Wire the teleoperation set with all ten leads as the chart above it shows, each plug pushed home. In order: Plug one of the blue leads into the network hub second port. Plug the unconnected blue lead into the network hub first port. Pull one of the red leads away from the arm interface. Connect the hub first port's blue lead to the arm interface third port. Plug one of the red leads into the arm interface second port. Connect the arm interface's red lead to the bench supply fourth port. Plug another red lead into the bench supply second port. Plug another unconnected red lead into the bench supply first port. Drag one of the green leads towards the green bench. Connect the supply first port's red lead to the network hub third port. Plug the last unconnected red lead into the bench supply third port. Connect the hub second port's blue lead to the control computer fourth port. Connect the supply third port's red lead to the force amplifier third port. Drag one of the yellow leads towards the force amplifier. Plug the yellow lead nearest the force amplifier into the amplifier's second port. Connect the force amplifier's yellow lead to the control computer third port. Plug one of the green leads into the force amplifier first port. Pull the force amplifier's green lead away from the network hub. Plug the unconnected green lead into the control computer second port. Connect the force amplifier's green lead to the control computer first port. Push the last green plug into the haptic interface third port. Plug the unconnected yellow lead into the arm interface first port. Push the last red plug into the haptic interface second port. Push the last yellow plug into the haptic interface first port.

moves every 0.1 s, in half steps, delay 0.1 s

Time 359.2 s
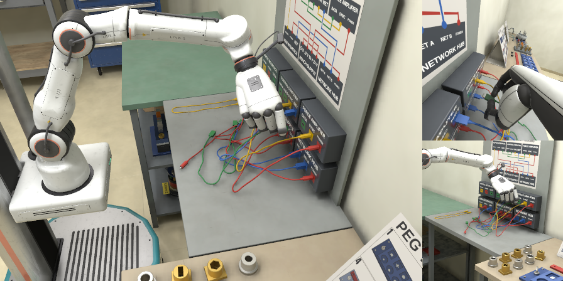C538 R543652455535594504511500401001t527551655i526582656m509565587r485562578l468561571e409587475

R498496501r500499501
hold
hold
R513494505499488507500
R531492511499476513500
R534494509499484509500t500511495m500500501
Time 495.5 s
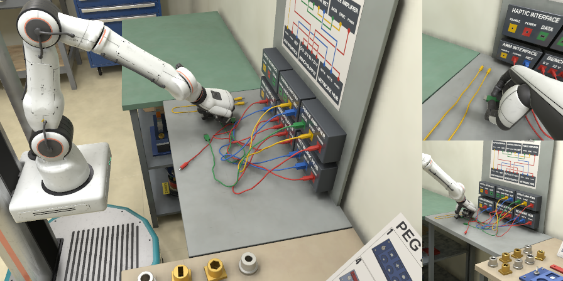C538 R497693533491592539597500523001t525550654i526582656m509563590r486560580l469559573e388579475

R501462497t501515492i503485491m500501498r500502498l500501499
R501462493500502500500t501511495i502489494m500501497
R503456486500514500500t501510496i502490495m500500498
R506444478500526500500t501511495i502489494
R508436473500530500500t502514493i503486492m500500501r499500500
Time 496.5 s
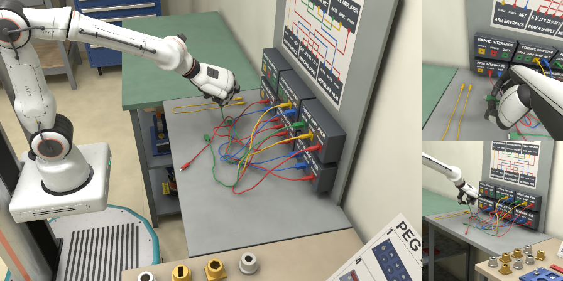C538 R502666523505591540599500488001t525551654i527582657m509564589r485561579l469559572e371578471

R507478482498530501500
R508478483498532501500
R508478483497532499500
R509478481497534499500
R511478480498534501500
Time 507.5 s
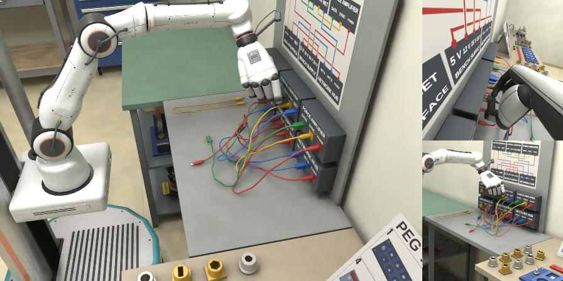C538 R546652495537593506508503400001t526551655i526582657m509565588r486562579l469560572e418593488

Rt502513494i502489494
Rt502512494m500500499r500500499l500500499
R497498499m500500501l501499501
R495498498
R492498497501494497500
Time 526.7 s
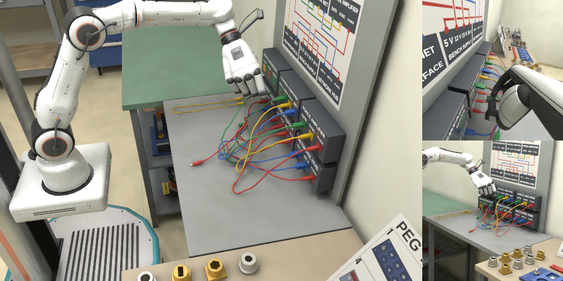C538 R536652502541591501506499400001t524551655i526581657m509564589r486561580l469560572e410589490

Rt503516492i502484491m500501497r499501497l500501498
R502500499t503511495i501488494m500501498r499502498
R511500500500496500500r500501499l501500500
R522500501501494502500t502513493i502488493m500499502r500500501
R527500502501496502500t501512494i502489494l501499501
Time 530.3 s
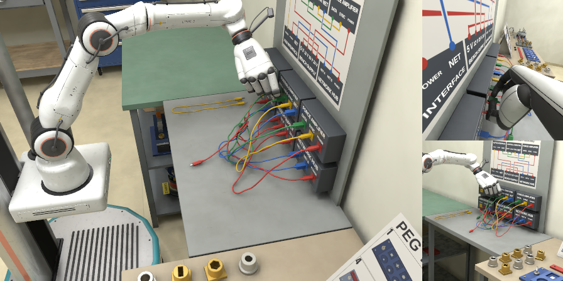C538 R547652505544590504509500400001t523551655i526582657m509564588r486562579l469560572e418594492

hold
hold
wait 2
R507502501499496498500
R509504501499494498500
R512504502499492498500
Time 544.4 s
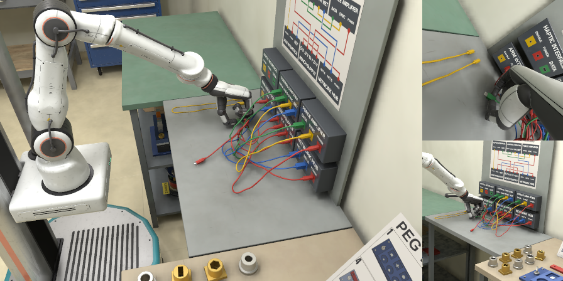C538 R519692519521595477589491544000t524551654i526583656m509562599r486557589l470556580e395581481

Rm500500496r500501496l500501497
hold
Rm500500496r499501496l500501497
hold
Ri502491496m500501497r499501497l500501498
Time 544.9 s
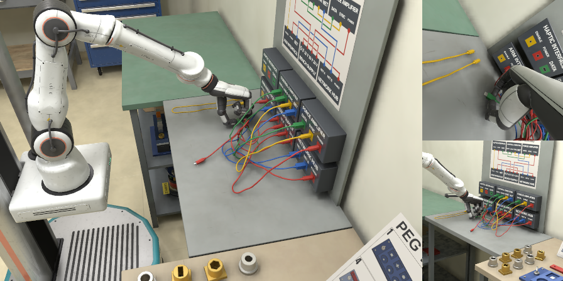C538 R519692519521595477589491544000t524551654i526583656m509562593r486558583l470558575e395581481

R492496506503500503500t502512494i502488494m500502498r500502498l500501498
R481492512505502507500t502513494m500502498
R476492519506504508500r500502499
R475494522507506510500
R471498523509508511500
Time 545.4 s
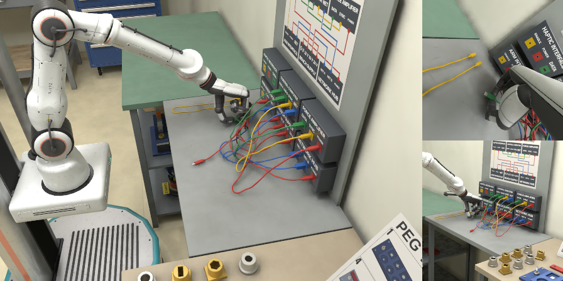C538 R516691522517596479590493542001t524551654i526582656m509564589r486560580l469559572e393581481

R466500528512510512500
R470502526512510512500
R478502520508508509500
R483504516504506505500
R487506510
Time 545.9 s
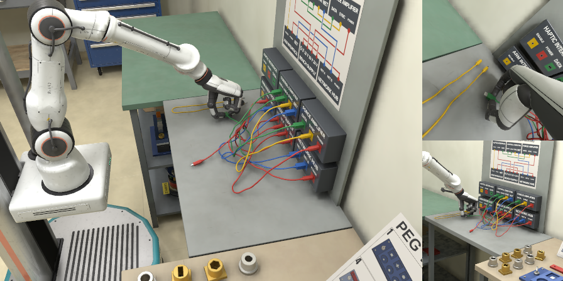C538 R508692529506599487594499534001t524551654i526582656m509564589r486561580l469559572e392581481

R491504504503500501500
R496500502
hold
hold
Rt502511495i502490495
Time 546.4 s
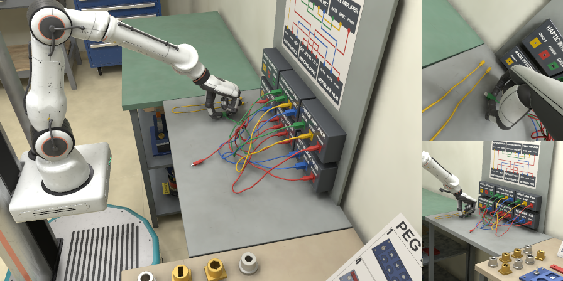C538 R506693531505599488594499533001t524551654i526582656m509564589r486561580l469559572e391581481

Rt501505498i501496498
Rt500499500i500501500
Rt500499500
Rt500498500i500501500
Rt500498500i499502500
Rt500498500
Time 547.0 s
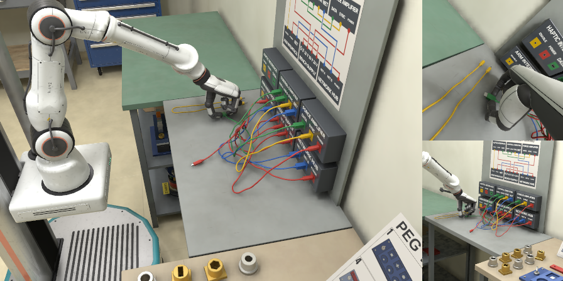C538 R506693531505599488594499533004t524549654i525584656m509564589r486561580l469559572e392581481

hold
Ri500501500m500499504r500499502l500499502
Rt501499500i500501500m500498509r500496505l501496504
Ri500501500m500497511r500498508l501497507
R499496498t500499500m500499510r500499505l501499505
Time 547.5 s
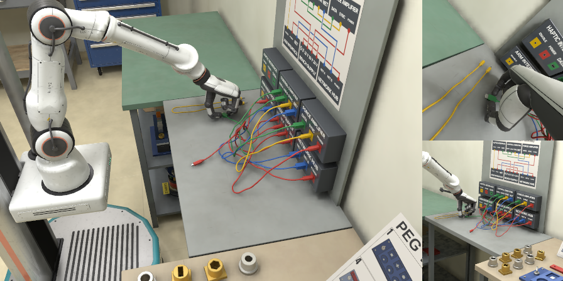C538 R506693531505599488594499533006t524547654i525587656m509563593r486559582l469558574e392581481

R499494498m500500503r500500503l501500503
R498494496508500503500m500500503r500500503l500501504
R498496496518500507500m500501503l500501504
R498496496523500508500m500500503r500500503l500500504
R500496496525500507500m499501502r500500503
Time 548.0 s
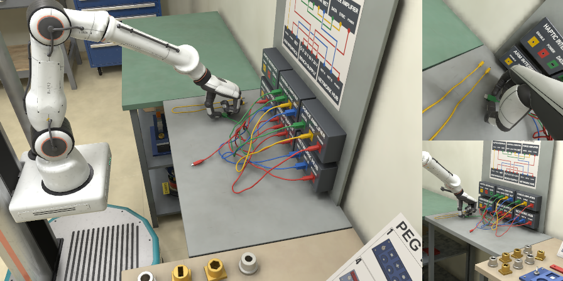C538 R506692531502600494594500533007t524546654i525587657m509561603r486558589l469557582e391580480

R500498496525500509500r500500503
R500500496525500509500r500500503l501499501
R498500496528500510500m500500501
R498500494528500510500
R498498496531500511500
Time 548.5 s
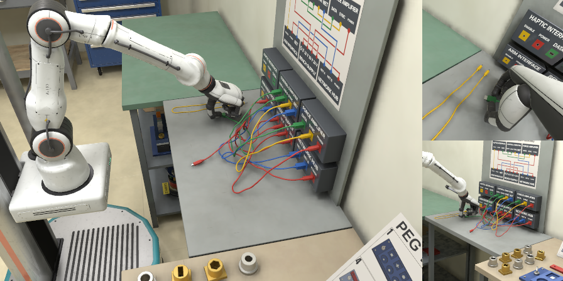C538 R505692532494598518594500533007t524546654i525588657m508562605r486557594l470555585e393581478

R498498496533500510500
R501498497522500506500
hold
R497498499503502501500
hold
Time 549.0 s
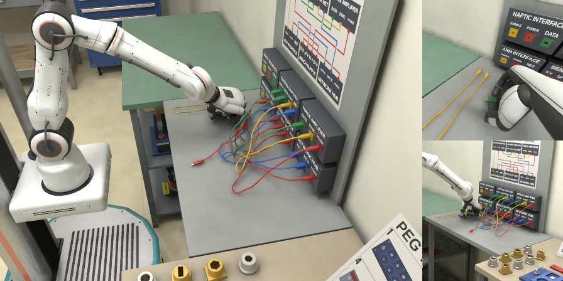C538 R505692532488592537594499534007t524546654i525588657m509561605r486557594l470555585e397582476

hold
R505502496500484500500
R508504492501472502500
R506510493501482502500
R501510497
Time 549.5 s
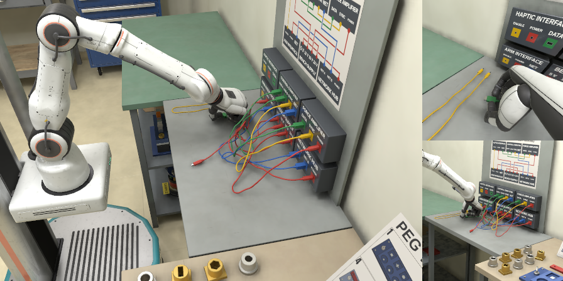C538 R506692532484592536590499543007t524546654i525588657m509561605r486557594l470555585e401583476

hold
R499502498500500500500
Rt500499501
hold
Rt500501501i500499501
Rt500504500i500495500
R497504499
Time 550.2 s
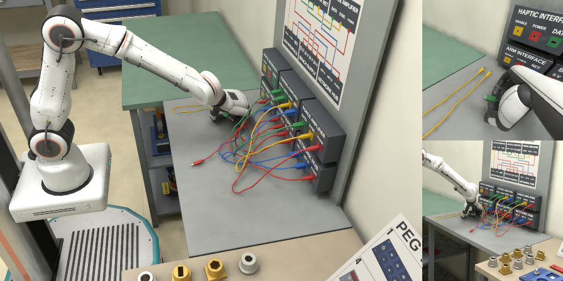C538 R507693531482592536589500545007t525546654i525587656m509561605r486557594l470555585e403584476

Rt499504500i500495500
Rt499499500i500499500
Rt500504498i501495497m500500497r500500498l500501498
Rt501510496i502490495m500499495r500500496l501500496
Rt501513495i502487494r500500496l501501496
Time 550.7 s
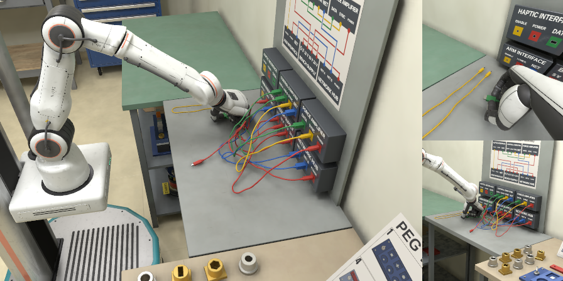C538 R507693531483592536589499545002t525549654i526583656m509561605r486557594l470555584e403584476

Rm500500495r500500496l501501496
Rm500500495r500500496l501501496
Rr500500496
Rt501512495i502488494m500500496r499501496l500501497
Rm500500496r499501496l500501497
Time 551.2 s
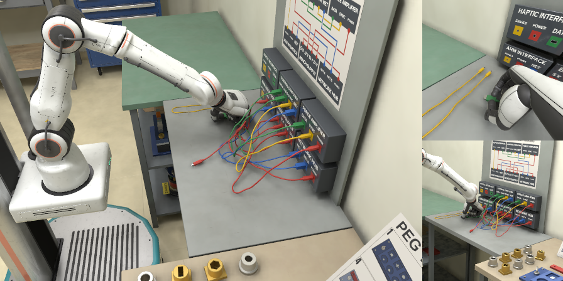C538 R506694531482592536589500545000t525550654i526582656m509561597r486557587l471557578e403584476

hold
Rm500501496r500501496l500501497
hold
hold
R498488501t501515494i503485493m500502499r499502499l500501499
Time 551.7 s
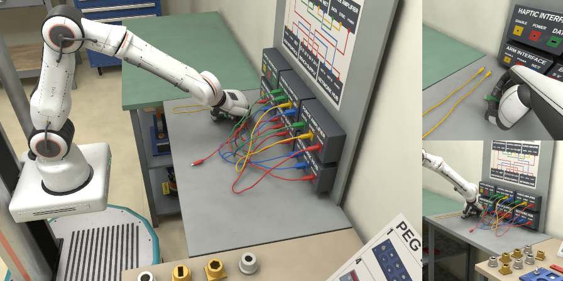C538 R506694531482592536589500545000t525550654i526582656m509562591r486558581l469559573e403584476

R498472501t502522489i504479488
R499464498
R498466496500504500500t502518492i503482490m500501498r500502498l500500499
R498474496500516500500t501513495i500486493m500501497l500501498
R498478496500528500500t501512495i499487493m500501498l500500499
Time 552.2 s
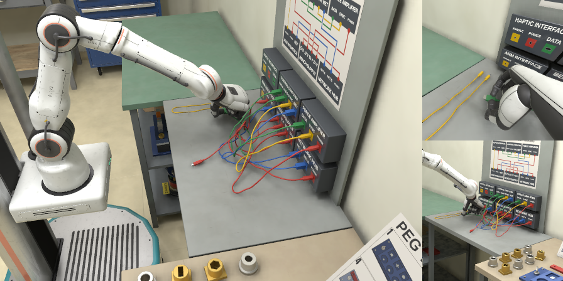C538 R506687531483592536590500544001t525551654i529582657m509564589r485560580l469560572e399582475

R497478497500532500500
R497474497500534500500t502514493i503485492m500500501
R498474494498534501500t502517492i503483490l501500501
R498472494498532501500t502519490i504480488m500499501r500500501
R499472494499530498500t503521489i505478487
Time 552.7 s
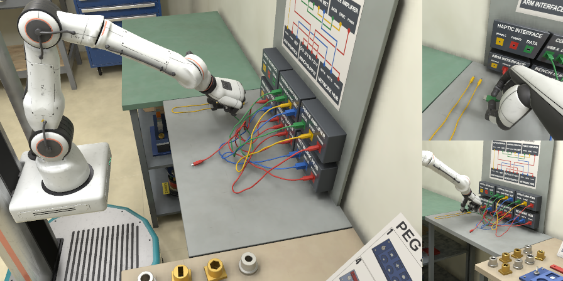C538 R507681530493591540599501515001t524551654i526582657m509565588r486561578l468560571e388579475

R500472496499528498500t503524487i505476485
R500474496498528501500
R500474496498526501500
R502476495497526499500
R502478495498528501500
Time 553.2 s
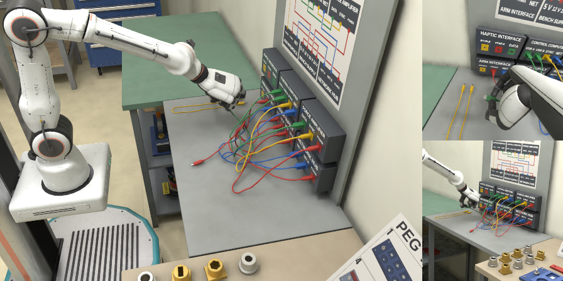C538 R507674529504591540599501487000t524551654i526582657m509564588r486561579l468560572e380578474

R503478497498530501500
R504476494498532501500
R506474493498534501500
R508472492497534499500
R509470492497534499500
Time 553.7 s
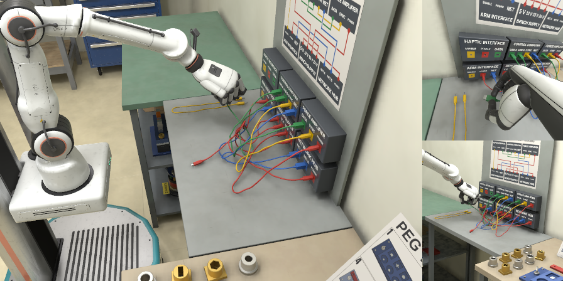C538 R509668528515592537591501459000t524551654i526582657m509564588r486561579l468560572e377578474

R509470490498534501500
R509470490498534501500
R508472492498534501500
R508472492500534500500
R508476492500534500500t502523488
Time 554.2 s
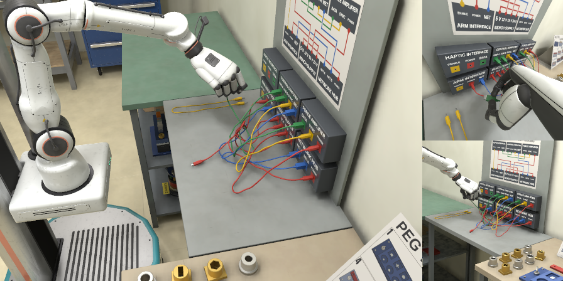C538 R512660525527592530573501432000t524551654i526582657m509564588r486561579l468560572e380578476

R509480492498534501500
R514480492499534503500
R519480489499534503500
R525482487498534501500
R531484487500536500500
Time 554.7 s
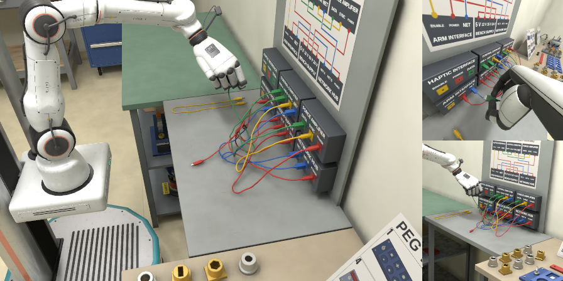C538 R516654522535592520548501412000t523551654i526582657m509564588r486561579l468560572e388580482

R535488485500534500500
R535492485500534500500
R529494487500532500500
R527496491499530498500
R531502495499520498500
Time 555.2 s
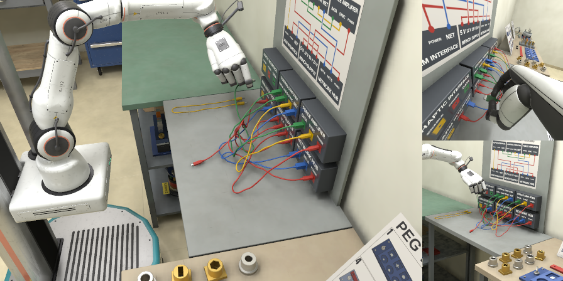C538 R526651519539592508517502401000t523551654i526582657m509564588r486561579l468560572e403586491

R537510499
R525510498
hold
R497496499t502522489
R497496499500500500500t501518491i503480488m500501499r499501498l500500499
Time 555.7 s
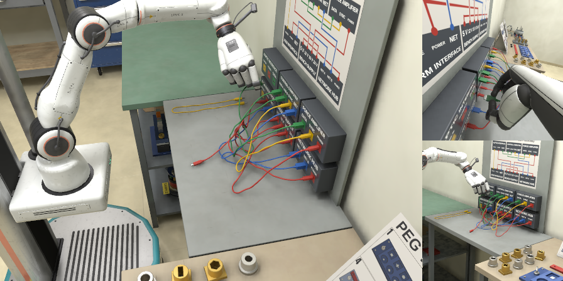C538 R533653518540591504508501400000t523551654i526582657m509564588r486561579l468560572e411591495

Rt501514494i503484491m500501498r499501497l500501498
Rt501510495i500489493r500501498
Ri497493496m500499500l501500500
Rt503511494m500499501r500500501l501499501
hold
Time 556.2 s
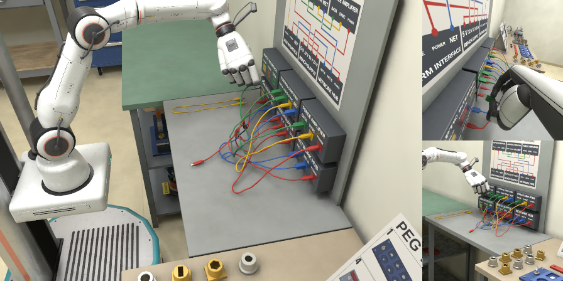C538 R533652518540591504508501400000t521551655i527579655m509565587r486562577l468561570e411591495

hold
R477498503500486500500
R456500510500472500500
R443504514500468500500t504514492i502490495m500500501r500500501l501499501
R445512513499468503500t504517491i502488494
